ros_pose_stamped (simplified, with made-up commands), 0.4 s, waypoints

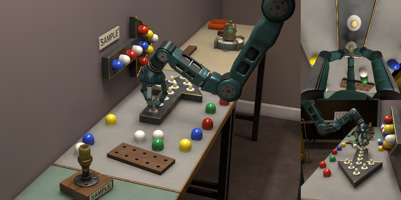R 522 -17 76, 0 0 -100, -89 46 0, 17, tips 0 -15 151, 15 9 151, -15 9 152. Base. Camera -31 1691 887, 29 -87 -41, -95 -31 0
pose: {position: {x: 0.5220, y: -0.0174, z: 0.0758}, orientation: {x: -0.520, y: 0.854, z: 0.000, w: 0.001}}
gripper: {position: 0.0167}
thumb: {thumb_x: 0.0000, thumb_y: -0.0155, thumb_z: 0.1509}
index: {index_x: 0.0149, index_y: 0.0086, index_z: 0.1511}
middle: {middle_x: -0.0149, middle_y: 0.0086, middle_z: 0.1515}
base: {forward: 0.0000, left: 0.0000, turn_left: 0.000}

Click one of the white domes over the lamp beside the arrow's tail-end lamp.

pose: {position: {x: 0.5159, y: 0.1418, z: 0.0731}, orientation: {x: -0.644, y: 0.765, z: -0.001, w: 0.002}}
gripper: {position: 0.0605}
thumb: {thumb_x: 0.0000, thumb_y: -0.0383, thumb_z: 0.1526}
index: {index_x: 0.0339, index_y: 0.0189, index_z: 0.1526}
middle: {middle_x: -0.0339, middle_y: 0.0189, middle_z: 0.1529}
